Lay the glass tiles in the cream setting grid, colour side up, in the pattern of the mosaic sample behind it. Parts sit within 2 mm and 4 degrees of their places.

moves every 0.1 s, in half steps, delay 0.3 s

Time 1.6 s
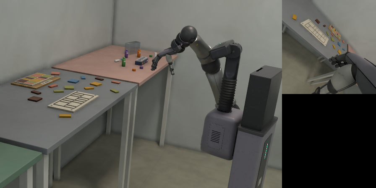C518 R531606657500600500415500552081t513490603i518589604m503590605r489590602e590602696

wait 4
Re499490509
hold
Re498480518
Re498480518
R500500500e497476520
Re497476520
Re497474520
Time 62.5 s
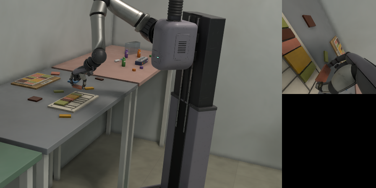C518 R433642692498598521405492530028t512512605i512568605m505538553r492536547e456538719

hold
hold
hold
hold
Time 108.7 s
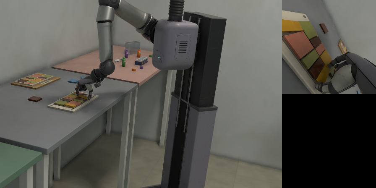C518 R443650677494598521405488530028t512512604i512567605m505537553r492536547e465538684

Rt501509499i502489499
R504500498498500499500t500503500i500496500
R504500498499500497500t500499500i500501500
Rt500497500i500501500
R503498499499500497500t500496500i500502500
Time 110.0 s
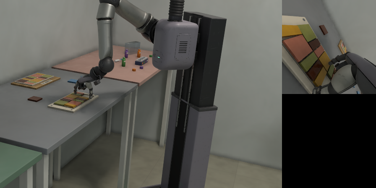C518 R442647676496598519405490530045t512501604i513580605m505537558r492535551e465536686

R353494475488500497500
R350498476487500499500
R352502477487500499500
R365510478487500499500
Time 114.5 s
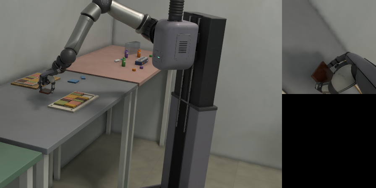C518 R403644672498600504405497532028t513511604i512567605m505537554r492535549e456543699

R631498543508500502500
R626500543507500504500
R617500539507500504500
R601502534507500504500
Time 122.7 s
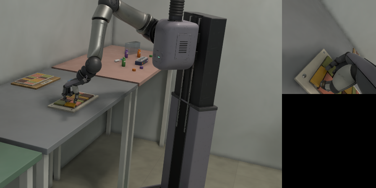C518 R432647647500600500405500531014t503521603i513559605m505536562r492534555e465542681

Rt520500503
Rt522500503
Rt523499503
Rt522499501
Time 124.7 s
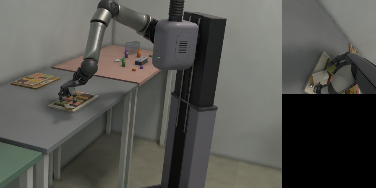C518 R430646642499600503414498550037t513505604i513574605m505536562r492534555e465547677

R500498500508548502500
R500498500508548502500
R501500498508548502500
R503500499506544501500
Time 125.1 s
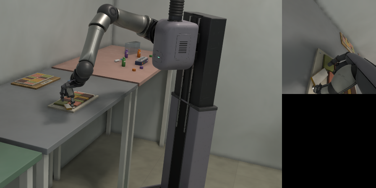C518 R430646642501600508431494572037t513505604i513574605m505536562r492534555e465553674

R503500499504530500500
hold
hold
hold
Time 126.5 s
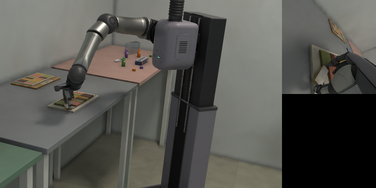C518 R431649642502599513455490589035t513506604i513572605m505536562r492534555e465562671

hold
Ri500501500
hold
hold
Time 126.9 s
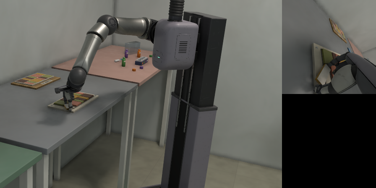C518 R431651642502599513454489588035t513506604i513572605m505536562r492534555e465563670

hold
Rt500500501
R501500503
Rt500501501
Rt500501500i500502500
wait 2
R501500503502498501500t500503500i500495501
Ri500495500
Rt500499500
R501500503i500495500
Ri500495500
Rt499499500i500495500
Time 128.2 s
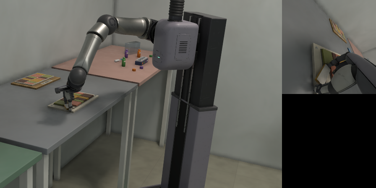C518 R431651643502599513454489588034t513506605i513568606m505536562r492534555e465563670

Ri500494500
R502498501t499502500i500498500
R501486503500498500500t500508500i501494499m500500499r500500499
R496470510497494501500t500514500i501490498m500500497r500500497
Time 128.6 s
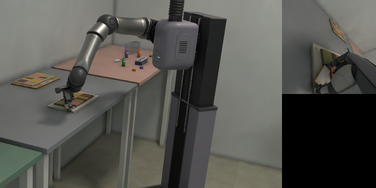C518 R431651643502599513454489588033t513504605i513563606m505536562r492534555e465563670

R485462528497486501500t500515499i501488497e493444524
R470460552497480501500t500515499i501487497m500500497
R455470578496476500500m500500497r500500498
R444480595496474500500r500500498
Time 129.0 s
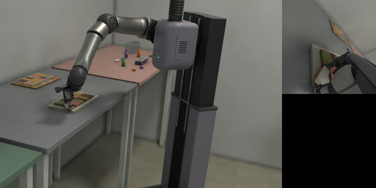C518 R431649643501599513453489588031t513505605i513561605m506536561r492534554e465561671

R438488608496472500500m500500497r500500498
R436494611496472500500
R435496613496470500500m500500497r500500498
R436498611496472500500
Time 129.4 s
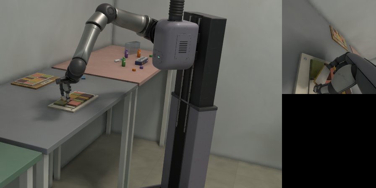C518 R424644654500599511443491581030t513506605i512561605m506536557r492534551e462551679

R436498611496472500500e484470579
R436498611496472500500m500501499r500501498e487476579
R435500613494472501500e489482580
R436504611494472501500e489492580
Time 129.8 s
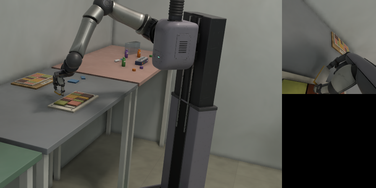C518 R414643671499600508430493571030t513506605i512561605m506536554r492534549e458544693

R442516603496472500500
R450526589496472500500r500501499
R464540562496474500500
R479548541497478501500
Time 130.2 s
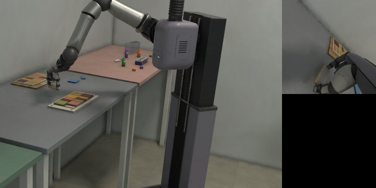C518 R403644689498600505420495560031t513506605i512561605m506537553r492535547e456541705

R490542520497484501500
R498528508
R500514500
R501506498
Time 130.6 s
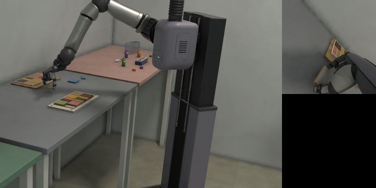C518 R396650701498600502412497548031t513506605i512561605m506537553r492536547e453544714

hold
hold
hold
Rt500507500i501493499
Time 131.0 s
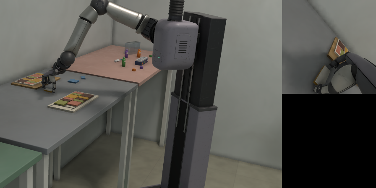C518 R395653702498600501410497544031t513506605i512561605m506537553r492536547e452547714

R503500499t500501500i500500501
R504500498t500499500i500502500
R507498497504500500500t500497500i500502500
R505498496516500493500t500495500i500503499
R502498492529502487500t500491500i500511500m500500502r500499502
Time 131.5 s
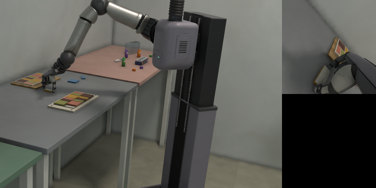C518 R395653702498600501410498544032t512505605i512562606m506537553r492536547e452547714

R499498490540502480500t500491500i501511500m500500505r500499504
R499496490545502476500t500495500m500499506r500498505
R499496490546500474500t500501500m500499506r500499505
R500496493546500474500t500504500m500500504r500500505
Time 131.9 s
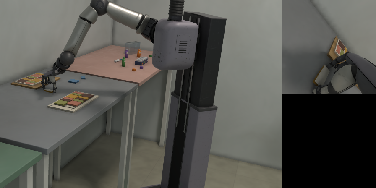C518 R396653702500600507410497544039t513501605i512568606m506537553r492535547e452547711

R502498492546500474500t500506500m500500503
R502498492546500474500t500505500r500500502
R502500492546502474500
R500500493545502476500
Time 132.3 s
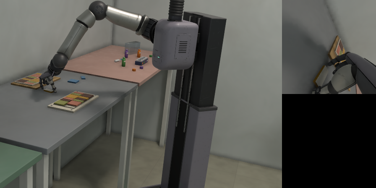C518 R395653702513594531410498544046t513498605i513576606m506536561r492534553e452553703

R501504494532502482500
R502506497518500490500
R504506498
R503506499
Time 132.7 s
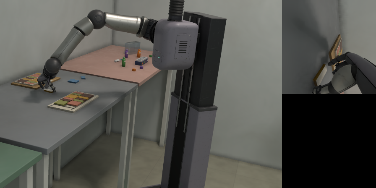C518 R395652702526580554410500544041t513502605i513576606m506536562r492534555e451563696

hold
hold
hold
Rt500505500i500494500m500500499r500500499
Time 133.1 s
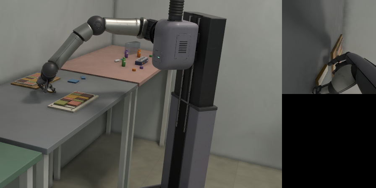C518 R396654701530575560410500545041t513503605i513576606m506536562r492534555e452568694

Rt501510500i501489500m500500497r500500497
Rt501513500i501487500
Rt501508500i501493500m500500497
Rm500500497r500500498
R503500499t501498500i500501500
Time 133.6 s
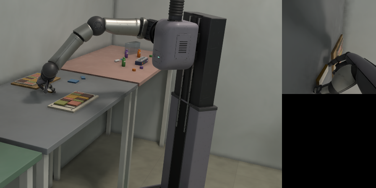C518 R396654701530575560410500544035t512506605i512571606m506536561r492534554e452569694

Rm500501500r500501499
Rm500500502r500500501
hold
Rt500503500i500498500m500500503r500500503
Rt501507499i501494499m500500501r500500501
Rt501512499i501489499m500500498r500501499
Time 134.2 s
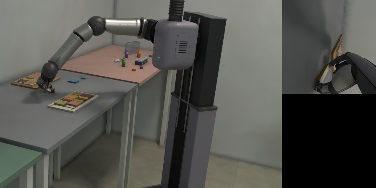C518 R396654701530575560410500544031t512509605i512568606m506537559r492534552e452568694

Rt501513498i501487498r500500498
Rt501514498i501486498m500500497r500500498
Rm500500497r500500498
R503498499i502486498r500500498
R503490499m500500498r500500498
R503482499499500502500
R502480501486500508500m500501498r500501498
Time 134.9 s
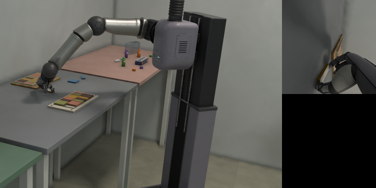C518 R396654701530575560410500544028t512511604i512567605m506537556r492534550e452569694

R502480504474500515500
R504486505462500519500
R504488505457500520500
R505490503456500522500m500500499r500501499
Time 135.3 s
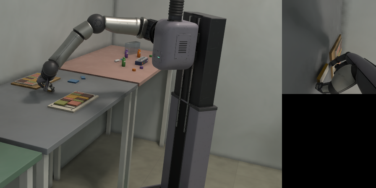C518 R396652701528577557410500544028t512511604i513567605m506537554r492535548e452566694

R505490503456500522500
R506492501456500522500
R505492503456500522500
R505494503454500521500
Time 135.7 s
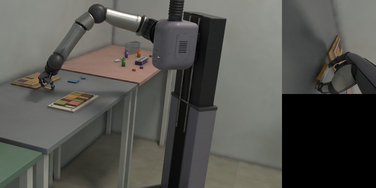C518 R395651702518591538410499544028t512511604i513567605m506538553r492536547e451555701

R505496503454500521500e509466536
R505498503457500520500
R505498503457502520500
R506498501457500520500
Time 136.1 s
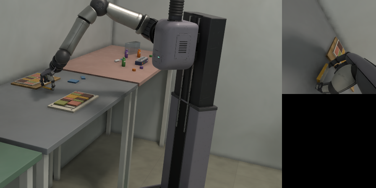C518 R395650701506599514410499544028t512511604i513567605m506538552r492536547e453548708

R504500500454500521500
R504500500454500521500
R504500500454500521500
R503500499456500522500t502513498
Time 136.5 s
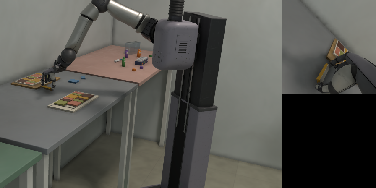C518 R395650701495599491410500545028t512511604i513567605m506538552r492536547e453544716

R503502499455500524500
R502504501455500524500
R502504504455500524500
R502504504456500522500
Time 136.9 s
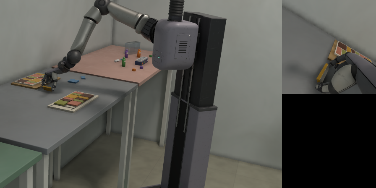C518 R396651700484593467411501545028t512511604i513567605m506538552r492536547e454549734

R502504504456500522500
R502506504458500523500
R504506505459500522500
R504506505471500517500
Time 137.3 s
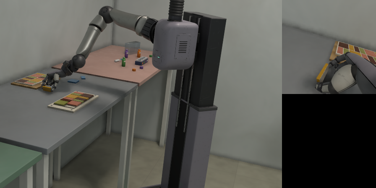C518 R395651700473579445411500545028t513511604i513567605m506538552r492536547e459561752

R503504502482500510500
R503504499
R501506498
R502504501
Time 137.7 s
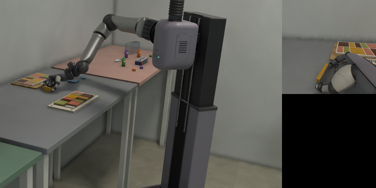C518 R395652701465563431411500545028t513511604i513567605m506538552r492536547e464572760

R503502502
R504500505
R504500505503500499500
R504500505513500494500
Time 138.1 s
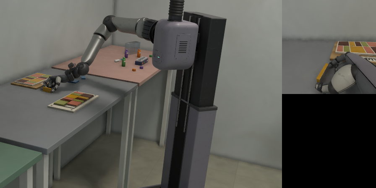C518 R395653701464561429411500545028t513511604i513567605m506538552r492536547e464573760

R503500502523500489500
R503498499534500483500
R503500499537500483500
R502500501528500485500
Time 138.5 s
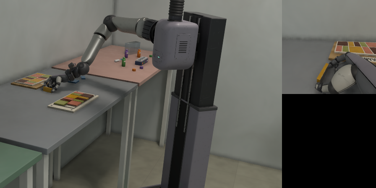C518 R396653702465564431411500545028t513511604i513567605m506538552r492536547e464573760

hold
hold
hold
hold
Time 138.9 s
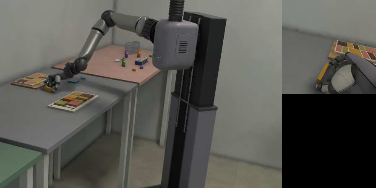C518 R396653702471577443411499545028t514511604i514567605m506538552r492536547e461567756

R503502499500500500500
hold
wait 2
Rt500507499i500493499
Rt500499500i500499500
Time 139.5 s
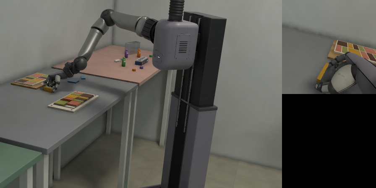C518 R396653702472578445411499545028t514511604i514566605m506538552r492536547e461565756

Rt500499500i500501500
Rt500497500i500503500
Rt500497500i500504500
Rt499492500i500508500m500499502r500499502
Rt498489500i499511500m500499506r500498505
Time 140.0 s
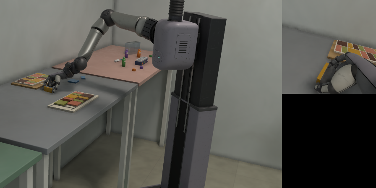C518 R396654702472578445411500545031t514509604i514568605m506538552r492536547e461565756

Rt498489500i499510500m500498506r500498505
Rt497492500i499503500m500500505r500499505
Rm500501504r500500504
Ri500498500m500501503r500500503
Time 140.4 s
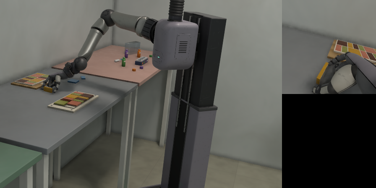C518 R396654702472578445411500545043t514501604i513578605m506536556r492535550e461565756

Rt499503501i500496501
R501490498507500497500t499510501i500492501m500500499r500500499
R503476499520500491500t500516501i500487501m500500497r500500497
R501468498530500486500
